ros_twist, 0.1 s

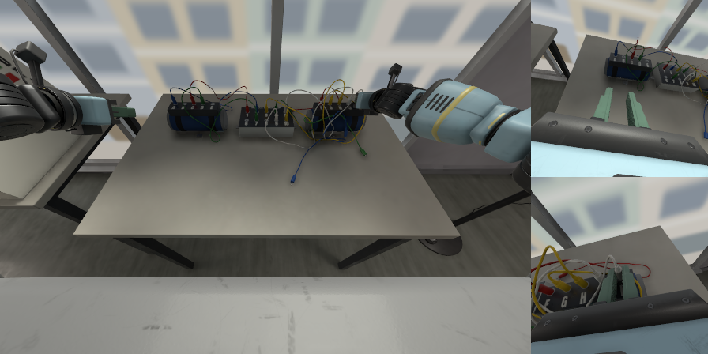R 809 -356 933, 87 -1 -49, -2 -100 0, 11. L 567 345 1046, 81 -8 -58, -9 -100 0, 25. Base. Head 0 54. Camera 187 0 1302, 59 0 -81, 0 -100 0

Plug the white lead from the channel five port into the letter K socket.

right_twist: {linear: {x: 0.000, y: -0.001, z: 0.030}, angular: {x: 0.00, y: 0.00, z: 0.00}}
right_gripper: {position: 0.000}
left_twist: {linear: {x: 0.000, y: 0.000, z: 0.000}, angular: {x: 0.00, y: 0.00, z: 0.00}}
left_gripper: {position: 0.025}
cmd_vel: {linear: {x: 0.000, y: 0.000}, angular: {z: 0.00}}
head: {pan: 0.00, tilt: 0.00}
